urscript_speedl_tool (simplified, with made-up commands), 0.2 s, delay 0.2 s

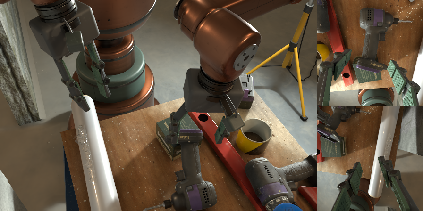R -124 477 451, 19 98 -8, -73 8 -67, 40. L 97 560 411, -5 100 8, -100 -5 -4, 85. Camera 731, 2 75 66, 100 -2 0

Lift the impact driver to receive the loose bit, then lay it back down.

halt
